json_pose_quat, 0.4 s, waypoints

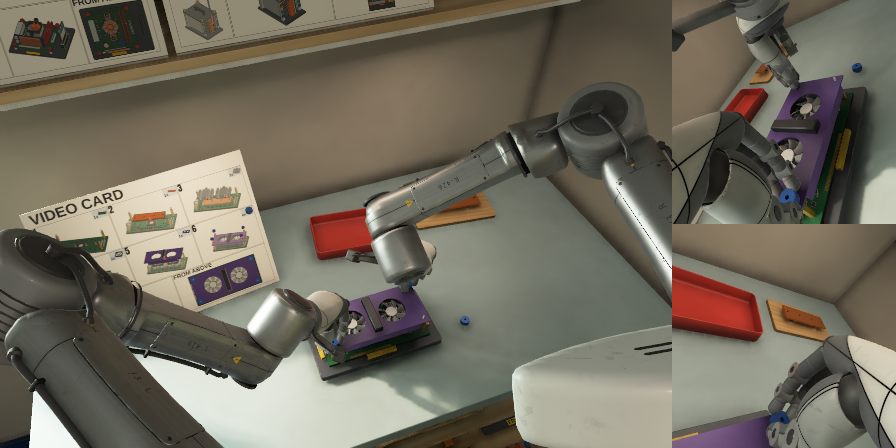R 604 -84 904, 0 -1 -100, 73 -68 0, 6, tips 17 40 133, 25 63 134, 6 63 134, -11 45 61. L 526 96 904, -1 -1 -100, -73 69 0, 9, tips 16 -37 134, 25 -62 135, 6 -62 134, -11 -44 64. Base. Camera 33 223 1734, 67 -19 -72, -31 -95 -3
{"right": {"position": [0.604, -0.084, 0.904], "rotation": [0.002, 0.917, 0.398, -0.003], "gripper": 0.006, "thumb": [0.017, 0.040, 0.133], "index": [0.025, 0.063, 0.134], "middle": [0.006, 0.063, 0.134], "ring": [-0.011, 0.045, 0.061]}, "left": {"position": [0.526, 0.096, 0.904], "rotation": [0.006, 0.396, -0.918, 0.002], "gripper": 0.009, "thumb": [0.016, -0.037, 0.134], "index": [0.025, -0.062, 0.135], "middle": [0.006, -0.062, 0.134], "ring": [-0.011, -0.044, 0.064]}, "base": [0.000, 0.000, 0.000]}

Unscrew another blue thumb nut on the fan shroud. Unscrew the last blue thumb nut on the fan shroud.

{"right": {"position": [0.604, -0.086, 0.905], "rotation": [-0.001, 0.634, 0.774, -0.001], "gripper": 0.000, "thumb": [0.017, 0.052, 0.128], "index": [0.024, 0.057, 0.132], "middle": [0.006, 0.058, 0.132], "ring": [-0.011, 0.046, 0.060]}, "left": {"position": [0.525, 0.095, 0.905], "rotation": [0.002, 0.775, -0.632, 0.001], "gripper": 0.000, "thumb": [0.017, -0.043, 0.133], "index": [0.025, -0.060, 0.135], "middle": [0.006, -0.060, 0.134], "ring": [-0.011, -0.046, 0.061]}}
